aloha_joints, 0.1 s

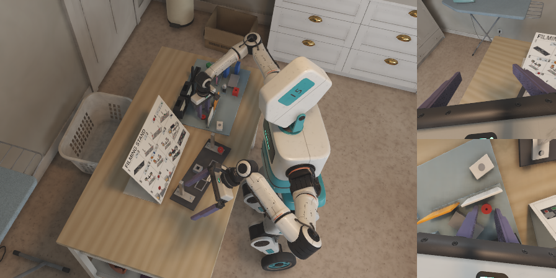R joints 106 79 -120 113 -93 75 -94, 378 -399 54, 0 0 -100, 79 61 0, 40. L joints 151 59 -117 129 -97 78 73, 481 256 389, 75 8 -66, 10 -100 0, 128. Torso joints 333. Base. Camera 507 923 1780, -7 -56 -83, -100 10 2
[2.631, 1.033, -2.033, 2.250, -1.694, 1.355, 1.274, 1.00, 1.849, 1.382, -2.098, 1.974, -1.623, 1.317, -1.641, 0.31, 0.333, 0.000, 0.000, 0.000]

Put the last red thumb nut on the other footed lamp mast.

[2.631, 1.031, -2.034, 2.250, -1.694, 1.355, 1.274, 1.00, 1.828, 1.374, -2.103, 1.959, -1.631, 1.293, -1.645, 0.31, 0.333, 0.000, 0.000, 0.000]
